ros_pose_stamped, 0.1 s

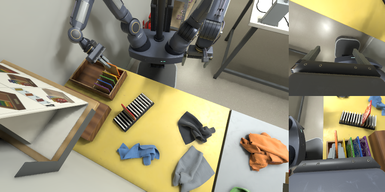R 425 -256 154, 19 65 -73, 96 -28 0, 7. L 370 231 172, 0 0 -100, 0 -100 0, 110. Base. Camera 884 56 801, -41 -10 -91, -16 99 -4
right_pose: {position: {x: 0.4251, y: -0.2557, z: 0.1543}, orientation: {x: -0.744, y: -0.558, z: -0.295, w: 0.219}}
right_gripper: {position: 0.0066}
left_pose: {position: {x: 0.3697, y: 0.2309, z: 0.1720}, orientation: {x: -1.000, y: 0.000, z: 0.001, w: 0.000}}
left_gripper: {position: 0.1100}
base: {forward: 0.0000, left: 0.0000, turn_left: 0.000}

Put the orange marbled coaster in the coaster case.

right_pose: {position: {x: 0.4253, y: -0.2554, z: 0.1516}, orientation: {x: -0.744, y: -0.558, z: -0.295, w: 0.219}}
right_gripper: {position: 0.0048}
left_pose: {position: {x: 0.3697, y: 0.2309, z: 0.1720}, orientation: {x: -1.000, y: 0.000, z: 0.000, w: 0.000}}
